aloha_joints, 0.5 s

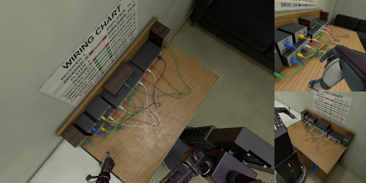R joints 112 10 126 68 1 68 -31, 391 -546 162, 0 -50 -86, -100 0 0, 35, tips 12 6 104, 12 72 105, 6 36 62, -8 34 55, -18 33 50. Torso joints 560. Base. Camera 162 -468 1240, -19 -15 -97, -61 79 0
[1.947, 0.176, 2.199, 1.195, 0.024, 1.195, -0.545, 0.44, 0.012, 0.006, 0.104, 0.012, 0.072, 0.105, 0.006, 0.036, 0.062, -0.008, 0.034, 0.055, -0.018, 0.033, 0.050, 0.560, 0.000, 0.000, 0.000]

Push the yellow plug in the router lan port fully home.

done
